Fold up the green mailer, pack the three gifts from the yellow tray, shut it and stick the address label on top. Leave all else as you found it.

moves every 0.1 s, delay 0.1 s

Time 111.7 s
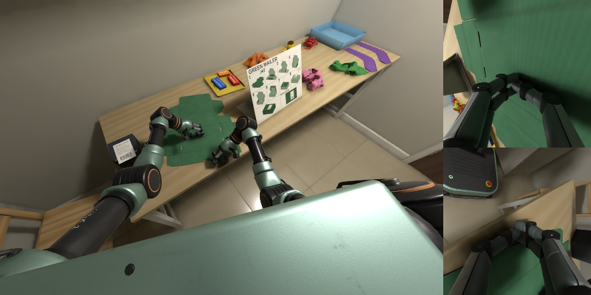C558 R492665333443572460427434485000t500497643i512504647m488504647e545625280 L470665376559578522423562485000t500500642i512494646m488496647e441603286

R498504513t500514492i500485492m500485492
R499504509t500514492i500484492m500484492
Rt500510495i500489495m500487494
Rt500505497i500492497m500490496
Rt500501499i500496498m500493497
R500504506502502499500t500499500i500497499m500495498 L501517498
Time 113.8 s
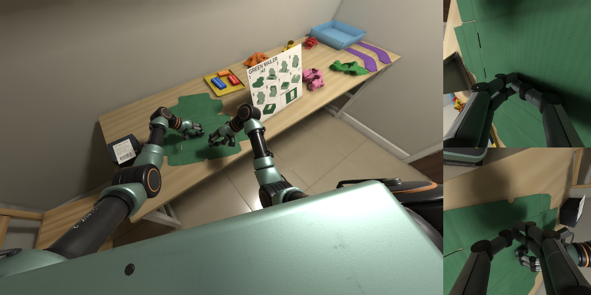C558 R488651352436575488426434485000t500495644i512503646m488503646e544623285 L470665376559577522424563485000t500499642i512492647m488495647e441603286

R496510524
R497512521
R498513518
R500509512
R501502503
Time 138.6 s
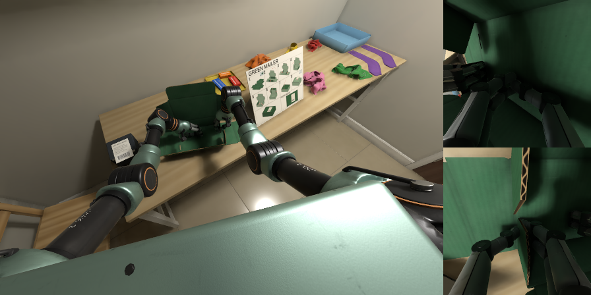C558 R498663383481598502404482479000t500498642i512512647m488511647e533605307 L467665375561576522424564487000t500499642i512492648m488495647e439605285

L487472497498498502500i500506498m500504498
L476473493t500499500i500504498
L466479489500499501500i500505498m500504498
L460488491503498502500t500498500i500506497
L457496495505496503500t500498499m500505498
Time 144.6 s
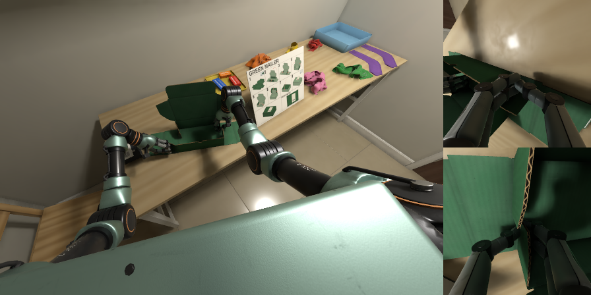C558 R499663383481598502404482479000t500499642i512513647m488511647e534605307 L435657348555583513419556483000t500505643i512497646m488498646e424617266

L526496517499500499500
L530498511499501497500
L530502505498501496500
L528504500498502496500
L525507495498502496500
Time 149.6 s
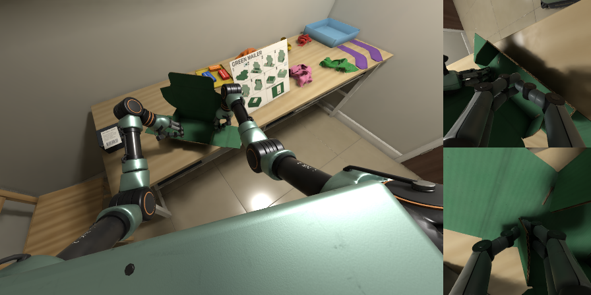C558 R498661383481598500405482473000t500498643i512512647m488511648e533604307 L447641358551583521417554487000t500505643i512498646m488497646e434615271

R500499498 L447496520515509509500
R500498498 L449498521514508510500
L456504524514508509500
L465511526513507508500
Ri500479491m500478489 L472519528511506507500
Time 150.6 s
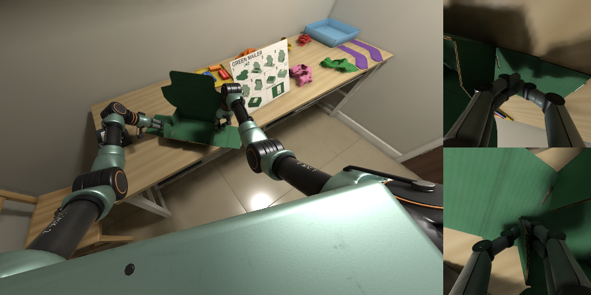C558 R499661383481598500405482473000t500498643i512512648m488511648e534604306 L417661380539583539408535519000t500505643i512498646m488497646e418601281

R500500499500501500500 L503508491501496501500
R499500499500502500500 L506503483500493500500
R499500499501502500500 L509503473499491500500
R499500499501502500500 L511503468499489500500
R499500499500503500500 L513503465499488500500
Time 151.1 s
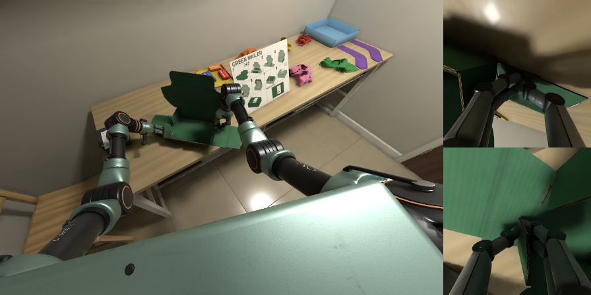C558 R498661383481598501405482475000t500498643i512512648m488511648e534604306 L419662373534583544406534510000t500505643i512498646m488497646e421610273

R499499499500503500500 L515502466500488500500
L516500467500487500500
R500500498501502500500 L516500469500488499500
R500500498500503500500 L516500473500489499500
L514500478499491500500
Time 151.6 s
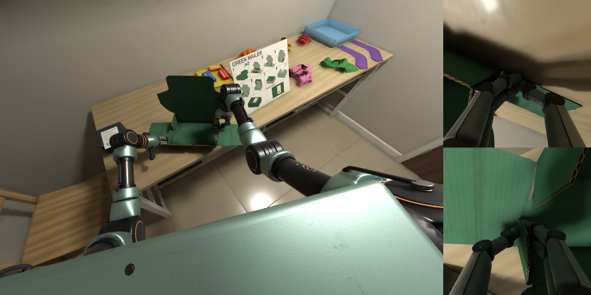C558 R498661383481598501404481481000t500498643i512512648m488511648e533605306 L426663355523583551407534487000t500505643i512498646m488497646e432626249

L511500484499494500500
R500500500 L506497490500494499500
R500503499 L497486495499488493500
R500505499 L486478499499481488500
R500507499 L475483503500476487500
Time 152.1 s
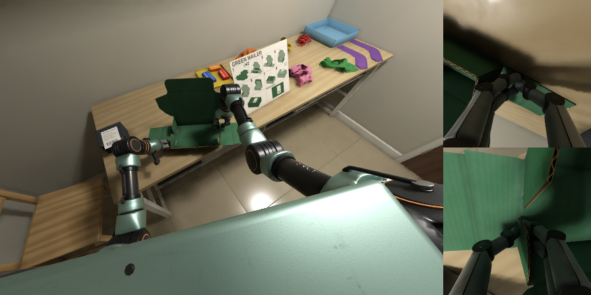C558 R497662383481598501404481481000t500498643i512512648m488511648e533605306 L426658351520582554415542467000t500505643i512498646m488497646e433628243

R500507500 L469494506500474488500
R501508500 L466500508500473488500
R501510499 L466502508500473488500
R501510499 L465503507501472488500
Ri500478489m500479490 L466503506501473488500
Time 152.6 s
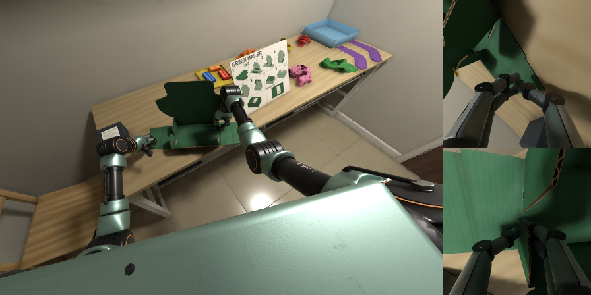C558 R497662384480598502404481481000t500499643i512512648m488511647e533605307 L408657355508578562453558434000t500505643i512498646m488497646e422626243

L466503506500473488500
L469503505500475489500
L482502503500484494500
L495500501
hold
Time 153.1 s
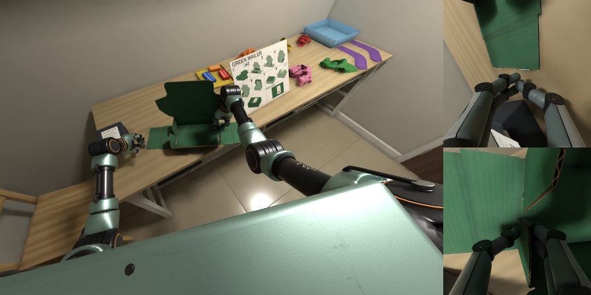C558 R497662384480598503404481481000t500499643i512512648m488511647e533604307 L396659357499577563486563423000t500505643i512498646m488497646e417624244

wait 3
L501500501
L501500502
L501500502
hold
hold
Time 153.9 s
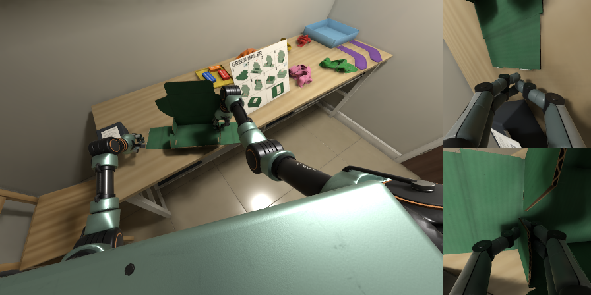C558 R497662384480598503404481481000t500499643i512512648m488511647e533604307 L396659357498577563486563423000t500505643i512498646m488497646e417624244

L503500501500501500500
R502508497 L516503504500505500500
R502506498 L528506506500509500500
R502505498 L523510505500507500500
R501503497 L510513500
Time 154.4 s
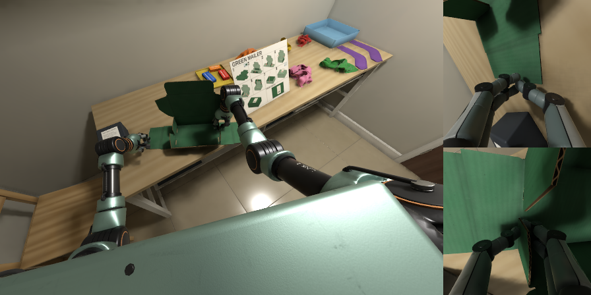C558 R497662384480598502404481481000t500499643i512512648m488511647e533604307 L404661359504577563479563425000t500505643i512498646m488497646e422625245

L506509491500498500500
L508503484500495500500
L511501478500493500500t500499500i500502499m500503499
L513501477500492500500t500498499i500504498m500505498
L511500479500493500500t500502501i500501499m500502499
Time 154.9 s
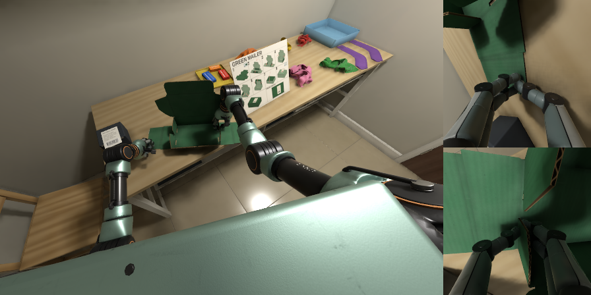C558 R497662383480598502404481481000t500499643i512512648m488511647e533605306 L408664352500577564484563424000t500504643i512497646m488497646e426627239

R501504498 L509500484500495500500
R501508498 L505500491500497500500m500501500
R501512498
R502515497
R502518497 L498498502
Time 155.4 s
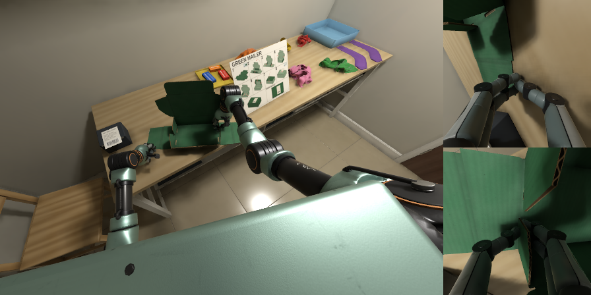C558 R497663385480598503404481481000t500499642i512512647m488511647e533604308 L411664347495577564489563423000t500505643i512497646m488497646e431629234

L491492508499501500500
L481486515499502500500
R501517497 L468487524500503500500
L461493527500503500500
L472497518
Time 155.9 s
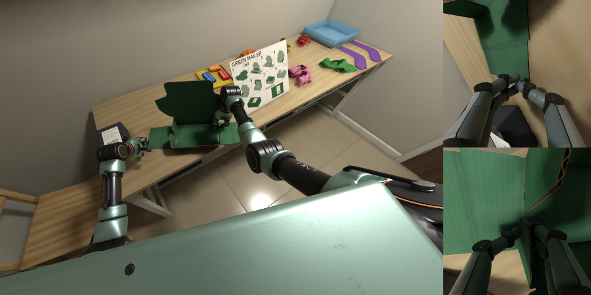C558 R497663385479598503404480481000t500500642i512513647m488512647e533604308 L398659356498577564487563423000t500505643i512497646m488497646e419625243

hold
R502517496
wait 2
R502517496
L500501502
L500501503
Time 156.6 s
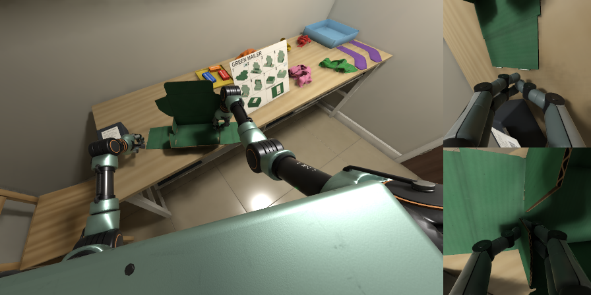C558 R497663385479598503404480481000t500500642i512513647m488512647e533604308 L396659357498577564486563424000t500505643i512497646m488497646e417624244

hold
hold
L501501501t500500501
hold
R502515496 L509503503500503500500
R502510496 L523506508500508500500
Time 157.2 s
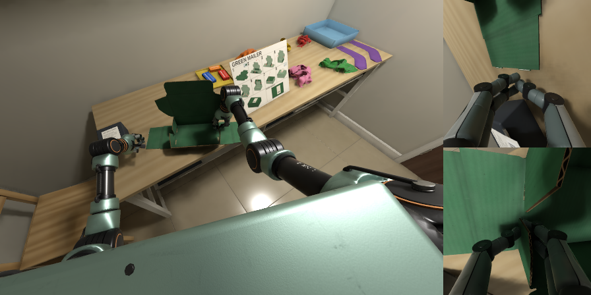C558 R497663385479598503404480481000t500500642i512513647m488512647e533604308 L397659358499577564485563424000t500505644i512497646m488497646e418625245

R502505496 L526508509500509500500
R503501496 L516508505
R502497496 L506507500
R501492497 L502507498
R501491498500500499500 L503505495500499500500
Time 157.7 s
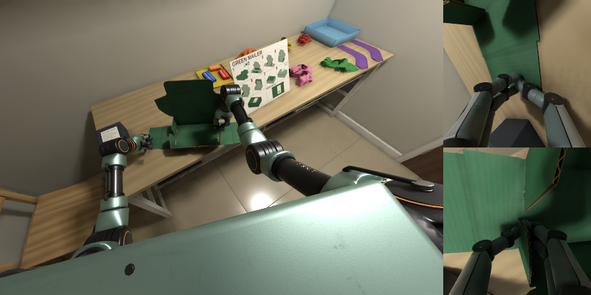C558 R497661383481598501404481481000t500499643i512512647m488512648e533605306 L404663359504577564479563425000t500504643i512497646m488497647e422625245

L506504488499497500500t500497499i500505498m500505498
L509503481499495500500t500490494i500512494m500512494
L512503476500493500500t500483489i500518491m500518490
R501499499501499500500 L513502476500492500500t500488493i500516493m500515493
L511502479499493500500t500492496i500513495m500511495
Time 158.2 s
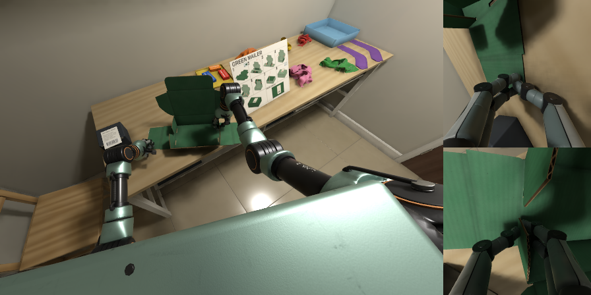C558 R497660383481598501404482481000t500498643i512512647m488512648e533604306 L409664350498577564486563424000t500501642i512498646m488499645e428628236

R501503499500499500500 L508502485499495500500t500496499i500509497m500507497
R501508499 Lt500498500i500504498m500503498
R500511498 L501500498t500499501i500503499m500503499
R500513498 Lt500499500
R501515499 Lt500501501i500501499m500501499
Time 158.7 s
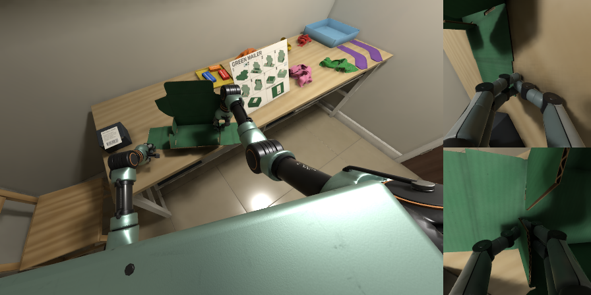C558 R497662383481598502404481479000t500499643i512512647m488511647e533604307 L410664347495577563490563423000t500503644i512497647m488498647e431629233

R502518499 Li500500499m500500499
R501520499 L496496505i500501499m500501499
L487489511500502500500t500498499i500503498m500503498
L474486519t500497499i500505498m500504498
L462491526499502500500t500497499m500505498
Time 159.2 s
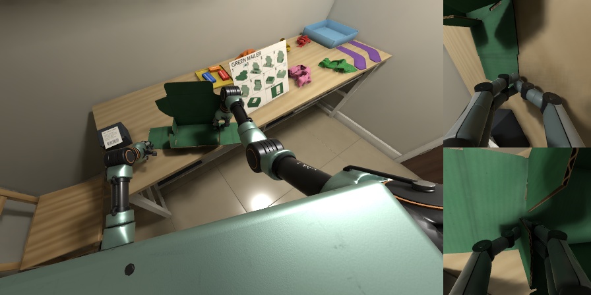C558 R497663385480598503404481479000t500500642i512513647m488512647e533604309 L405660352496577564488563423000t500503644i512497647m488497646e424628239

L465496524499502500500t500501501i500502499m500502499
L482499513t500502501i500501499m500501499
L495500505t500503501i500500499m500500499
L500500502500500500500
Lt500501500i500501499
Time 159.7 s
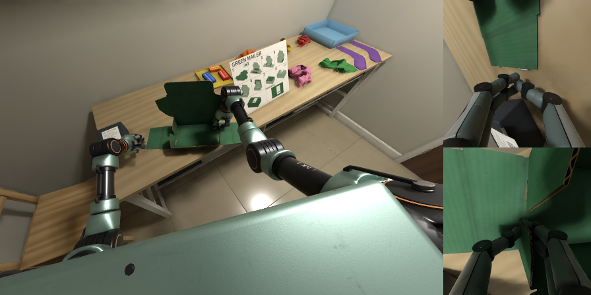C558 R497663385479598503404480479000t500500641i512513647m488512647e533604309 L395659357498577564487563423000t500503644i512496646m488496646e416625245

Li500502499m500501499
hold
L500502503m500501500
hold
L500502503
L500502503
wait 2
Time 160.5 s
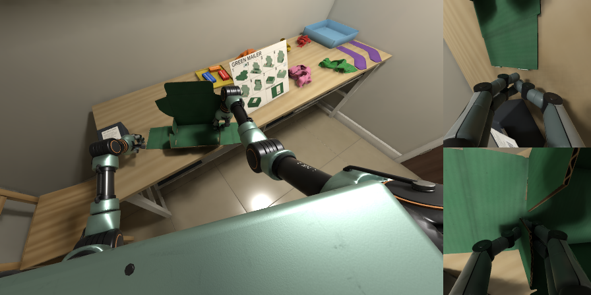C558 R497663385480598503404480479000t500500641i512513647m488512647e533604309 L395659357498577564487563423000t500503643i512496646m488496646e417625245

R501514498 L498507513500504500500
R501509498 L496513524500508500500t500502500i500501499
R501505498 L495515528500510500500
R501501497 L496513525500509500500i500501500
R501497497 L502507515500505500500t500501501
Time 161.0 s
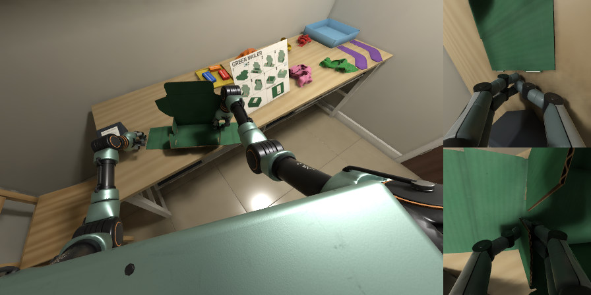C558 R498662383480598502404481480000t500499642i512513647m488512647e534605306 L394665367506577564478563426000t500503642i512496646m488497646e415620254

R501493497 L507503504
L510502499t500499500i500504498m500504498
R500497498 L511503496
L510503491499498500500t500500501i500505499m500505499
L509503485499496500500i500505499m500505499
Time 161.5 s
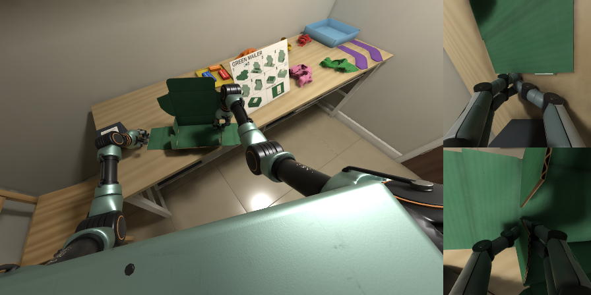C558 R498661382481598501404482480000t500498643i512513648m488510647e533605305 L397665367506577564477563426000t500502642i512497646m488497646e417621253

L509503480500495500500
R499499499 L510503477500494499500t500499500i500506498m500505498
Rm500481490 L511504477499494499500
L511504479499494500500
L509504482499495500500
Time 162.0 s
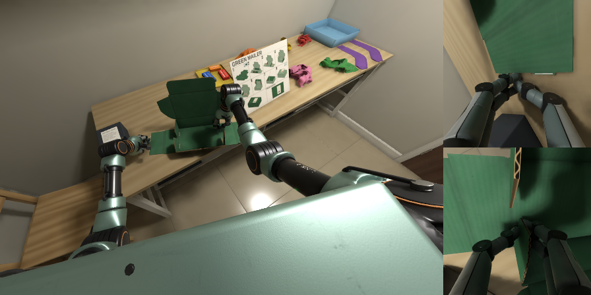C558 R498661382481598501404482480000t500498643i512514648m488510647e533605306 L401665357499576564485564424000t500502643i512497647m488497647e422626243

L507504486499497499500
L505503491
hold
Ri500476489m500482491 L502503497499499500500
hold
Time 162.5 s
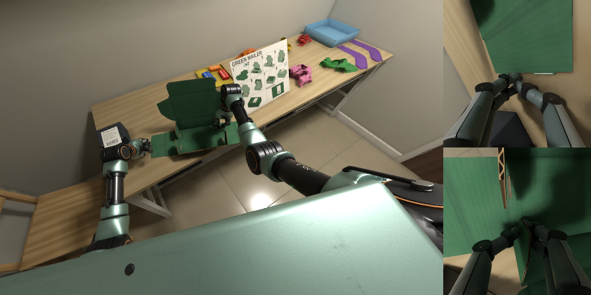C558 R498661382481598501404482480000t500498643i512514648m488510647e533605306 L402665354497577564487564424000t500502643i512497647m488497647e423627240

hold
R501501499
R503503500
R503507500
R502511499
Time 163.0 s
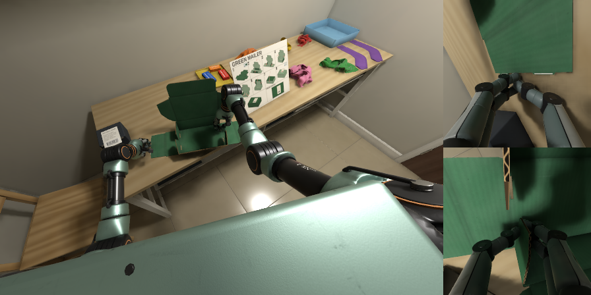C558 R499662383481598501404481480000t500499643i512514648m488510647e534605306 L402665354497577564487564424000t500502643i512497647m488497647e423627240

R501514498
R501517498 L502504499
R501520498m500479490 L505504504499501500500
R501523498 L508504508499502500500
L509505507
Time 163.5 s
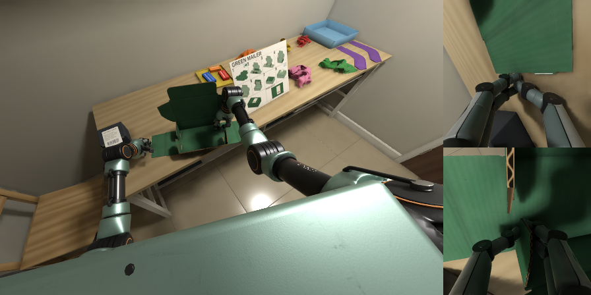C558 R499663385480598503404481480000t500500642i512514648m488510647e534605309 L403665357497576564486563424000t500503643i512499646m488498647e424627244

hold
hold
hold
L506505503501500488500
L505504503503500477500
L504502503505499474500t500500501i500499500m500501499
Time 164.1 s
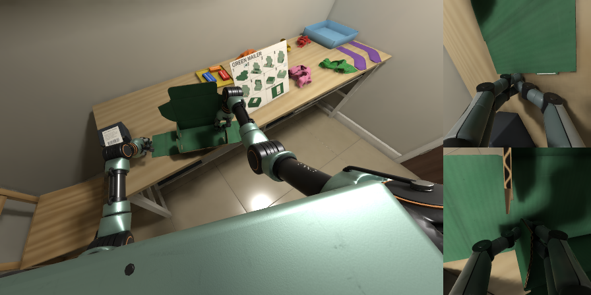C558 R499663385479598503404480480000t500500641i512515648m488510647e535605309 L403665357505575566492566425000t500503643i512500645m488498647e419626243

L506498503505499476500t500499501
L510491504504500480500t500498500m500502498
R502522496 L512484505503500486500i500501500m500503498
L505487503500500496500t500497499i500501500
L496496499498500506500t500496498i500503499m500505498
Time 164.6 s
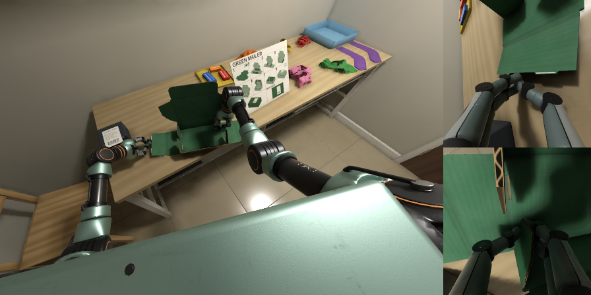C558 R499663385479598503404480480000t500500641i512516648m488510647e535605308 L405660357528565571515570430000t500503644i512498646m488497646e411623241

Rt500516491 L490504493497500513500t500499500i500502499m500503499
L492510487496500517500t500502501i500500499m500501500
L499514488495500517500i500499500m500500499
L505514494496500515500t500503501m500500499
L505509499498500509500t500502500m500501499
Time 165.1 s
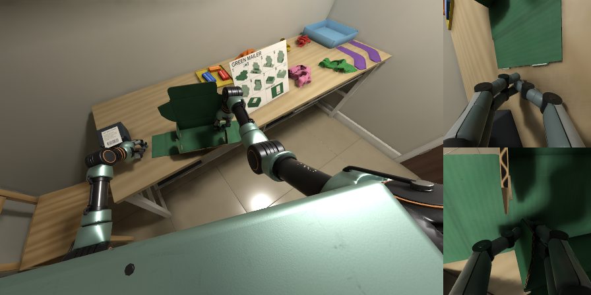C558 R498663385479598503404480480000t500500641i512515648m488511647e535605308 L401664351510574566497567426000t500503644i512497646m488496647e416626237

L502504501t500501500
Lt500499500i500502499m500503499
Lt500501500i500501499m500502499
L500502503499500501500
R502523496 L500503511498499506500t500502501
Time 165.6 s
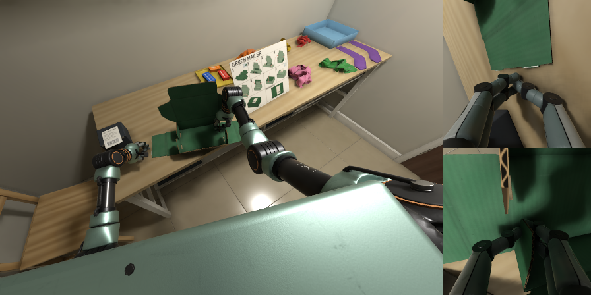C558 R498663385479598503404480480000t500500641i512515648m488511647e534605308 L401665351506575566493566425000t500502643i512496646m488496646e417626236

R501524496 L502504519497499510500t500502501
L506504517497499507500t500499499i500503498m500504498
L508504510t500491495i500510495m500511495
L509504506t500496498i500506498m500507497
L509504505t500500501i500504500m500505499
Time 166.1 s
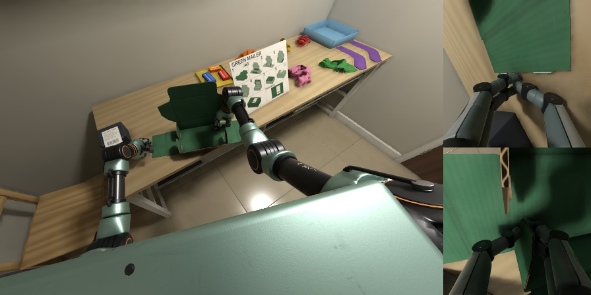C558 R498663385479598503404480480000t500500641i512515647m488511647e534605309 L403665356497577564488563423000t500502642i512498645m488498646e424627243

L509504504m500504499
Li500503500
hold
hold
L507505503502501489500
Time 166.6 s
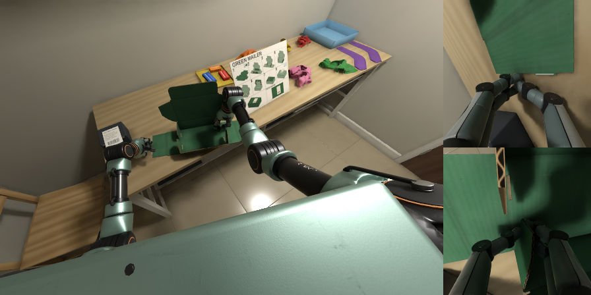C558 R499663385479598503404480480000t500500641i512515647m488510647e535605309 L404665357496577564487563423000t500503643i512499646m488498646e426627244

L506504503504501478500t500498500i500503499
L506501503505500474500
L507498504505500475500i500499500m500502499
L511491505505500480500
L515484507504500485500i500499500m500503498
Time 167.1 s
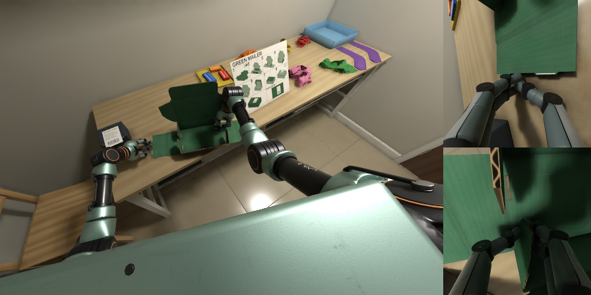C558 R499663385479598503404481480000t500500641i512515647m488510647e536605309 L404663356523567570512570429000t500504644i512500644m488498647e414624240

L515488507502501490500t500495499i500501500m500504498
Lt500494498i500503499m500505497
Lt500496498
Lt500502501i500501500m500501499
Lt500503501i500499500m500500499
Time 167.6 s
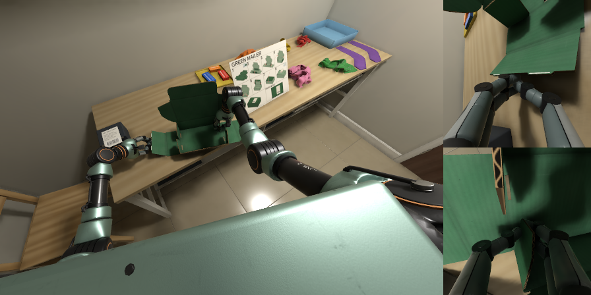C558 R498663385479598503404480480000t500500641i512516647m488510647e535605309 L407660357529564571517570430000t500502644i512498646m488497646e412624240

hold
Lt500502500
Lt500501500m500502500
R502523495 L503498503500500498500
R502521495 L505491504502499492500
R502518495 L508485504503499487500t500502500m500501499
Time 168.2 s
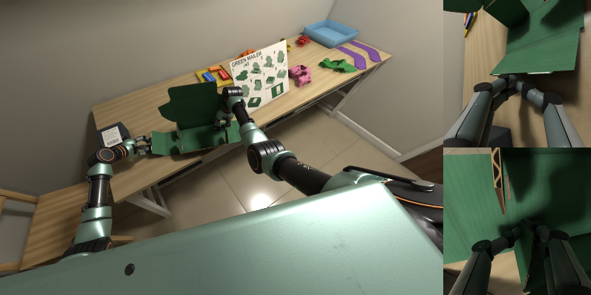C558 R498663385479598503404480480000t500500641i512516647m488510647e534605308 L407659357531563572519570431000t500503643i512497646m488497647e411624239

R502516495 L511482504503499487500
R502514495 L513482503502500489500
R502512495 L516483502502500492500
R502510495 L515485502502500495500
L510492501
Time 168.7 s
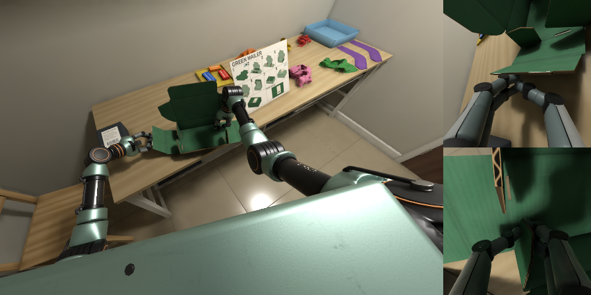C558 R499663384480598503404481480000t500500641i512515647m488510647e535605307 L413650357541553575533568434000t500504643i512497646m488497646e411624237

hold
Li500499500
hold
L504499499500500499500
L512497498500500498500
R501510495 L521495497500500498500
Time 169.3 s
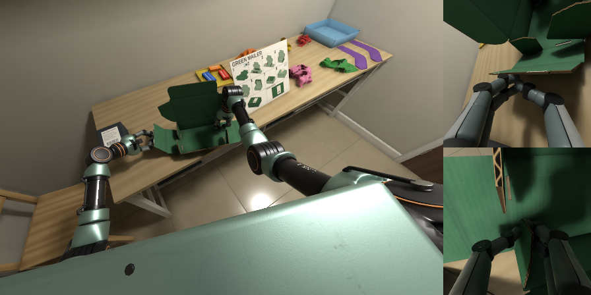C558 R499663384480598502404481480000t500500641i512515648m488510647e535605306 L416648356542551575535567435000t500504643i512496646m488497646e412624236

R501505496 L526497497
R501502496 L526500497t500502501
R501498496 L526502497
R501496496 L523502496500501499500
L515501496500502498500
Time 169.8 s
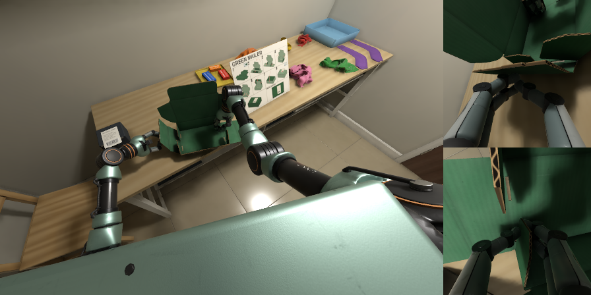C558 R499662382481598502404481480000t500499642i512514648m488510647e534606305 L429647354543550575536567435000t500504643i512496645m488497646e423628233

Rt500519490i500477490 L508502496499503497500m500499500
L505502496499504497500t500505501i500496501m500497500
L504502496499504497500t500509502i500491502m500492501
R500500499 L504502496499504497500t500514502i500487501m500487501
L504502496499504497500t500508501i500490501m500491501
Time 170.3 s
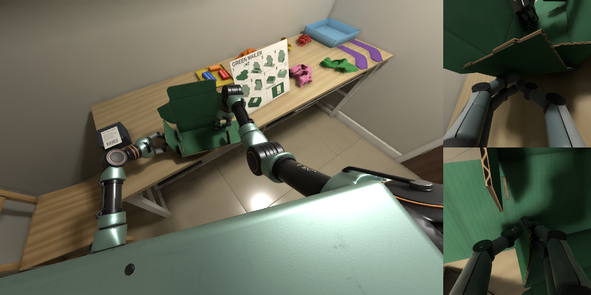C558 R499662382481598501404482480000t500499643i512514648m488511648e534606305 L433648352550549571535564432001t500511644i512492646m488492646e422627233

L504501496499503497500t500510500i500486500m500489500
L504500496499503497500t500505500m500494500
L504501496499504497500t500508500i500485500m500491500
L504501496499504497500i500488500
L504501496498504497500t500507501i500486500m500492500
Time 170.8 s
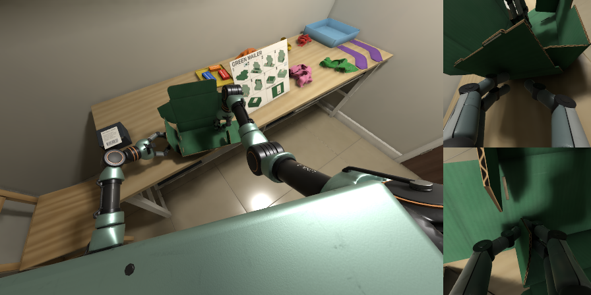C558 R499661382481598501404481480000t500499643i512514648m488511648e534606305 L435649350557547567534560428029t500523645i512475646m488479647e420627234

L504500495498504497500t500506501i500489500m500493500
L504500495499503497500t500507501i500489500m500493500
L504501495499503496500t500506500i500492500m500494500
L504501495499504496500t500507500i500491500m500493500
L503500495499504497500t500506500m500494500
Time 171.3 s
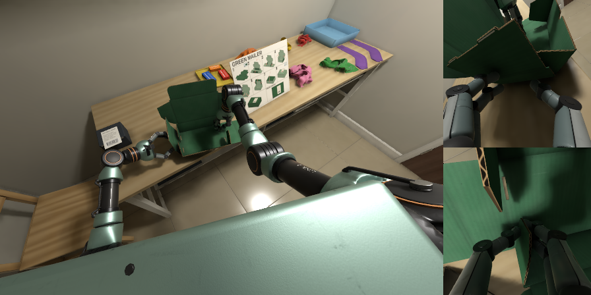C558 R499661382481598501404481480000t500499643i512514648m488511648e534606305 L437650348564545562534556424051t500533646i512461646m488469647e419627235

L503501495498504497500t500507500i500492500m500493500
L504502495498505496500t500506500m500494500
L504501496499505496500t500507500i500493500m500493500
Rt500519488 L503501496499505496500t500506500m500493500
L503501495498505496500t500507500i500493500m500492500
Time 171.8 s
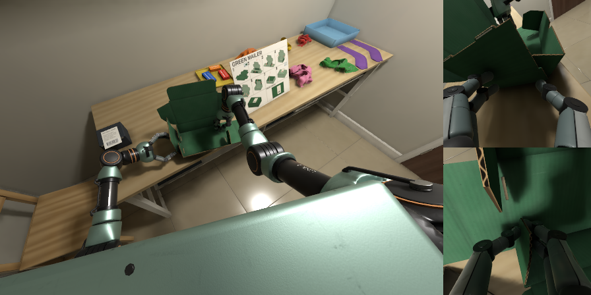C558 R499662382481598501404481480000t500499643i512514648m488511648e534606305 L439651346572542555531552420070t500542646i512452646m488459647e418626237

L504501495498505495500t500506500i500494500m500493500
L504500495498505496500t500507500i500493500m500493500
L503500495498505496500t500507500i500494500m500494500
L503501495498505496500t500507500i500493500m500493500
R500502499 L503501496499504496500
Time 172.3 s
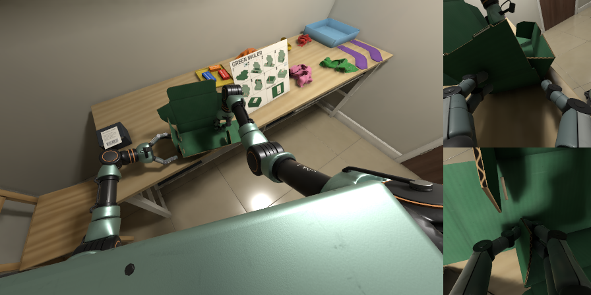C558 R499662382481598501404481480000t500499643i512514648m488511648e534606305 L440652343580537547528546416090t500553646i512442646m488449647e416625240

R500508499 L503500497500503498500i500498500m500497499
R501513499 L502499499i500501500
R501517500 Li500502500
R502521499t500517490i500475489 Li500503501
R502521499 Li500504500
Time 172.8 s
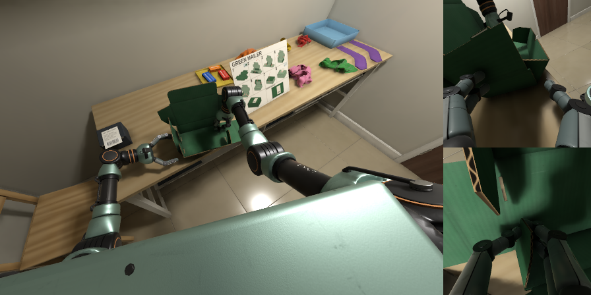C558 R498663384480598502404481480000t500501642i512515648m488511647e534605308 L441652343583535544526546415096t500556646i512440646m488445646e416625243

Li500505501
L500502503499500500500
Li500505501
hold
L500501503i500504500 B500499501
